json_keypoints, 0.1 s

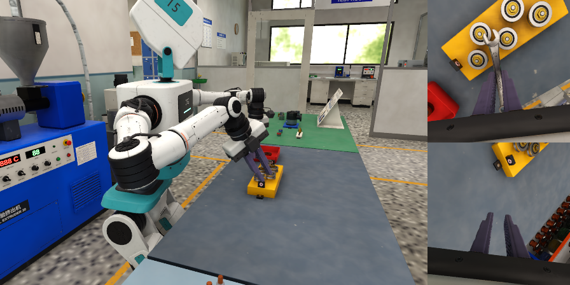R 440 -189 157, 42 34 -84, 69 48 54, 22. L 402 163 98, 0 1 -100, -60 -80 -1, 12. Base. Camera 421 -1019 497, -16 95 -28, 99 17 0
{"right": {"points": [390.0, -230.0, 257.4, 425.8, -199.0, 145.2, 455.1, -179.0, 168.0]}, "left": {"points": [401.4, 161.9, 218.0, 392.1, 149.7, 97.8, 411.6, 175.7, 98.1]}, "base": [0.0, 0.0, 0.000]}

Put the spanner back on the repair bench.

{"right": {"points": [389.8, -229.8, 257.6, 425.6, -198.8, 145.4, 454.9, -178.8, 168.2]}, "left": {"points": [446.2, 177.6, 217.9, 441.1, 171.0, 97.8, 454.4, 186.1, 98.1]}, "base": [0.2, 0.2, 0.000]}
